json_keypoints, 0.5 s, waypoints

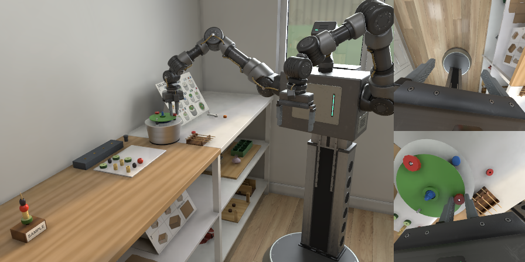R 252 -753 154, 0 1 -100, -94 35 0, 24. L 453 56 300, 0 0 -100, 0 -100 0, 110. Base. Camera 1613 592 743, -71 -62 -34, -64 76 -4
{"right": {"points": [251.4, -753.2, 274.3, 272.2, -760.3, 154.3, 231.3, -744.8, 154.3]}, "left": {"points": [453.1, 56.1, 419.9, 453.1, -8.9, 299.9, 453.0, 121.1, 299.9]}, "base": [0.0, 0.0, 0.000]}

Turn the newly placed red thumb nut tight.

{"right": {"points": [252.1, -753.8, 273.9, 253.1, -763.0, 153.9, 250.8, -743.1, 154.0]}, "left": {"points": [453.1, 56.2, 419.9, 453.1, -8.8, 299.9, 453.0, 121.2, 299.8]}}
